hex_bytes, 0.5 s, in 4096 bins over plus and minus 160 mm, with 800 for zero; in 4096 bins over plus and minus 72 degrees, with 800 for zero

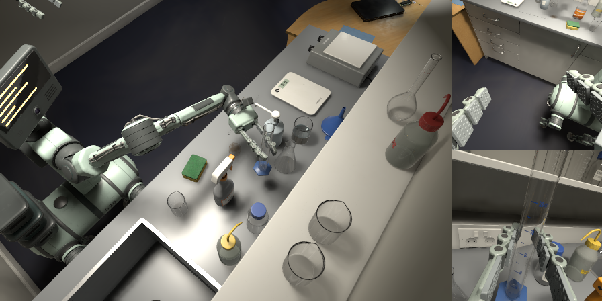R 94 780 479, 52 10 -85, -85 0 -52, 28. L -714 677 1090, 75 61 -25, -12 -25 -96, 116. Camera 1010, -4 85 53, 100 4 0

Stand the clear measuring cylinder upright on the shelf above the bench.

AB27D388D8328007FAFFF800800800800800800000
